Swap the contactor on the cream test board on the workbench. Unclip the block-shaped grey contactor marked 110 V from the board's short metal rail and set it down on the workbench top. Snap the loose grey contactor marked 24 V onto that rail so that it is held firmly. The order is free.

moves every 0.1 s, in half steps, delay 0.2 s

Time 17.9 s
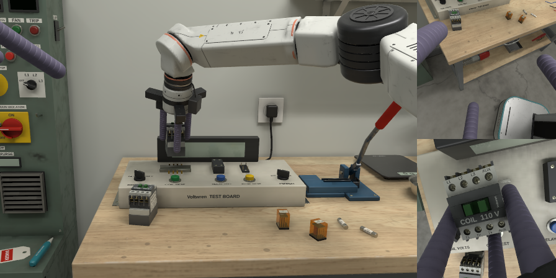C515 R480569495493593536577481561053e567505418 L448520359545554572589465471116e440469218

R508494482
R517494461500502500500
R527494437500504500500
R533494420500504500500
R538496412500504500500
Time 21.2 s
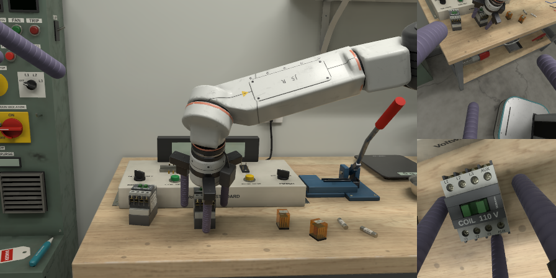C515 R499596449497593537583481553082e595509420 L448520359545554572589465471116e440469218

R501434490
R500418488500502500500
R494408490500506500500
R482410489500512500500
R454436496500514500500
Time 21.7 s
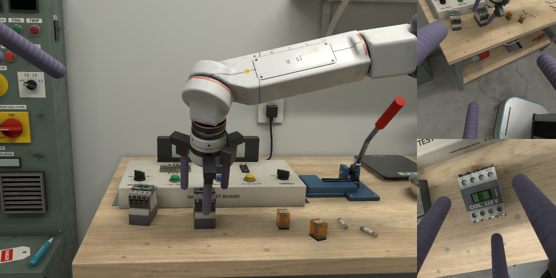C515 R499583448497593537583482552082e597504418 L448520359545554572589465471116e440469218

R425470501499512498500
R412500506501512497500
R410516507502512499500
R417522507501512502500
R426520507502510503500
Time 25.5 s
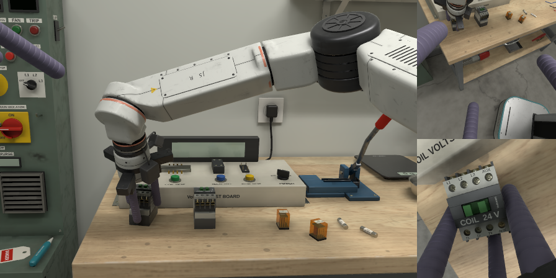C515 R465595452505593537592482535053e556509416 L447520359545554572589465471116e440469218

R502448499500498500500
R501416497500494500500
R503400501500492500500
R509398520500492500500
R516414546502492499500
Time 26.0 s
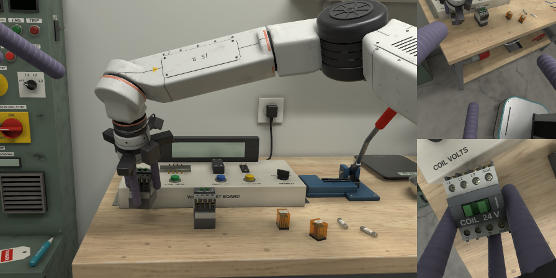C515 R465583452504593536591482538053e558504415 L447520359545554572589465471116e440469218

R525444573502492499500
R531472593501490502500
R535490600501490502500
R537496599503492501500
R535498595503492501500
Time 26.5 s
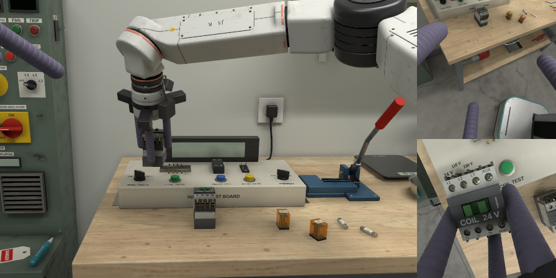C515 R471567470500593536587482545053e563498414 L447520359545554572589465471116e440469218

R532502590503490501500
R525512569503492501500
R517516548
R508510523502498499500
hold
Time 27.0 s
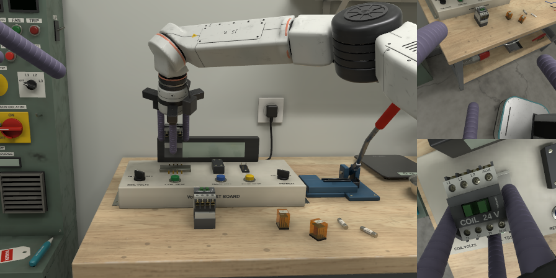C515 R479570494497593537584482552053e564505417 L448520359544554572589465471116e440469218

hold
hold
hold
hold
R500496496
hold
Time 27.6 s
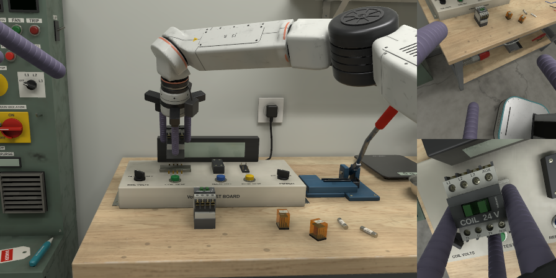C515 R480571496498593537583481552053e564506417 L448520359545554572589465471116e440469218

hold
R502494495
hold
hold
R502512499
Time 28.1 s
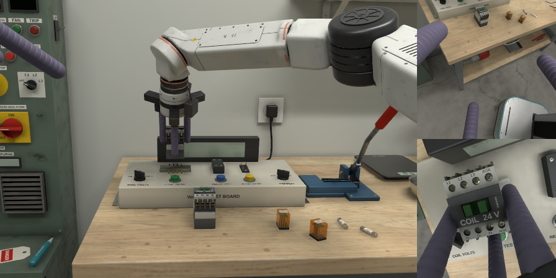C515 R479571495498593537583481552053e564506417 L448520359545554572589465471116e440469218

R502528499
R502530499
R502524499
R503518496
R503516496
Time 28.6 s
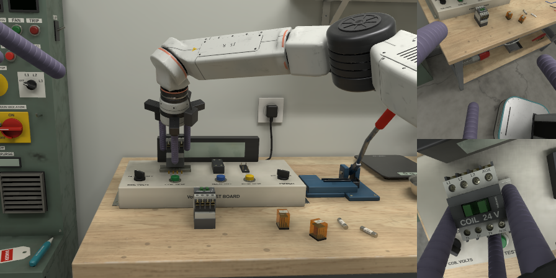C515 R479578496498593537583481552053e563508418 L448520359545554572589465471116e440469218

R503520496498500501500
R503530496495500498500
R502540499492500498500
R502548499
hold
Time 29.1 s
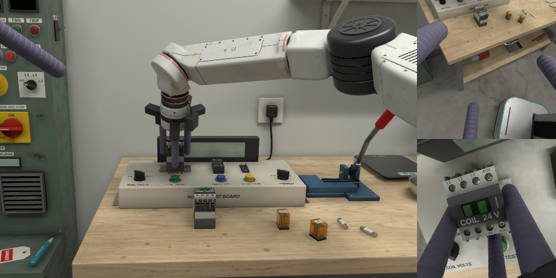C515 R479579496497593537583482552053e563510418 L448520358544554572589465471116e440469218

R503546498
R503530498493500499500
R503512496497498499500
R503498496
R503488496500498500500
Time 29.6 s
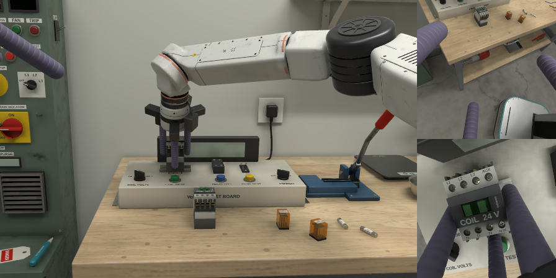C515 R479580496497593538584482552053e563511418 L447520359545554572589465471116e440469219

R503486496
hold
hold
hold
R501488497499498498529
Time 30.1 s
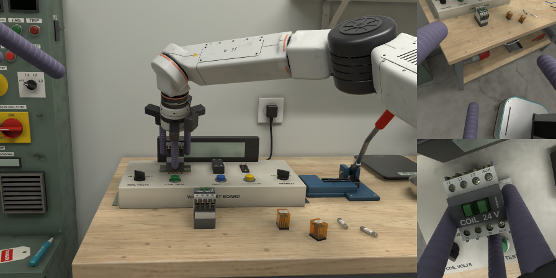C515 R479580496497593538584482552053e564510418 L447520359545554572589465471116e441469218

hold
R502488495
hold
R501500497500500500500
R503482496
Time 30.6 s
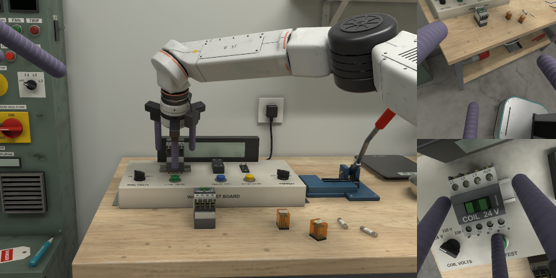C515 R480578495497593537583481552082e564509418 L448520359545554572589465471116e441469218

R503458494500500500507
R503432489
R503416485500500500525
R501410486
R502416487500500500518
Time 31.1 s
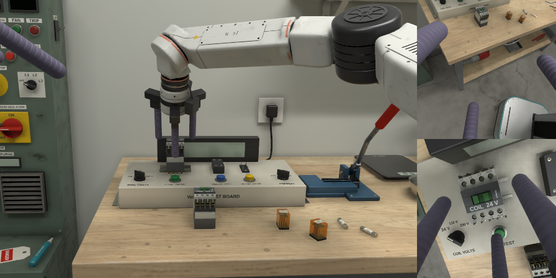C515 R480567494497593538583481552087e565505417 L448520359545554572589465471116e440469218

R501434490
R502454495
R503478496
hold
R503498498
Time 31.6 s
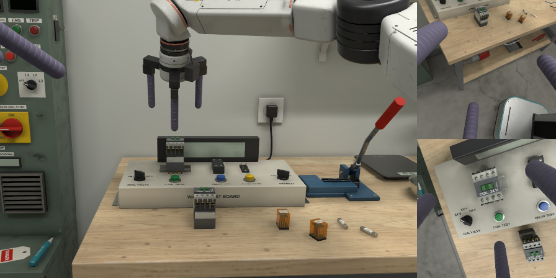C515 R480550492497593537583482552116e564497414 L448520359545554572589465471116e440469218

hold
hold
hold
hold
hold
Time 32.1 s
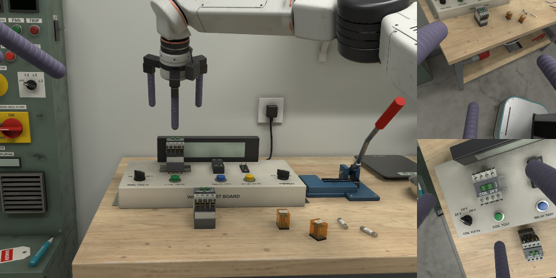C515 R480550492497593537583482552116e564496414 L448520359545554572589465471116e440469218

hold
hold
hold
hold
hold
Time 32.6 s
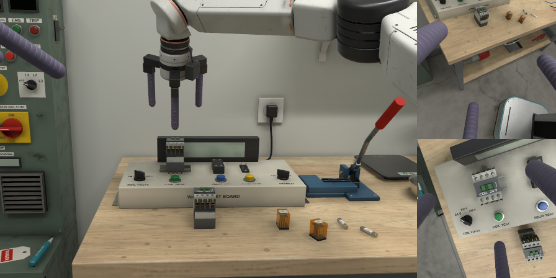C515 R480550492497593537583482552116e564496414 L448520359545554572589465471116e440469218

done
